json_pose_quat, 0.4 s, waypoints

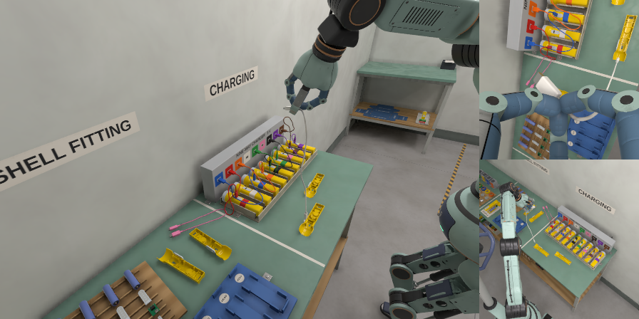R 537 317 451, 40 -21 -89, -79 42 -45, 0, tips 0 -7 131, 8 4 132, -7 4 133. Base. Camera 372 898 679, 42 -74 -53, -88 -47 -4
{"arm": {"position": [0.537, 0.317, 0.451], "rotation": [0.120, -0.503, 0.833, -0.197], "gripper": 0.000, "thumb": [0.000, -0.007, 0.131], "index": [0.008, 0.004, 0.132], "middle": [-0.007, 0.004, 0.133]}, "base": [0.000, 0.000, 0.000]}

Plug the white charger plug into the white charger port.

{"arm": {"thumb": [0.000, 0.000, 0.126], "index": [-0.004, -0.002, 0.122], "middle": [0.006, -0.004, 0.122]}}
